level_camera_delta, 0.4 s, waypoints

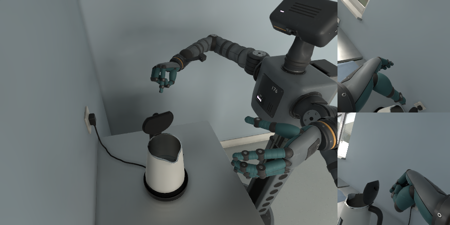R -27 449 656, -24 61 -76, -62 -70 -36, 0, tips 21 44 80, 17 48 125, 6 44 75, -10 41 66, -22 39 60. L 158 324 299, -88 20 43, 44 -2 90, 96, tips 15 12 123, 21 -106 124, 4 -106 125, -13 -107 122, -28 -104 102. Camera 781, 0 65 76, 100 0 0

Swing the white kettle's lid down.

R490534440516485524500t501500500i500500500m500500500r500500500l500500501 L500500499500500500500
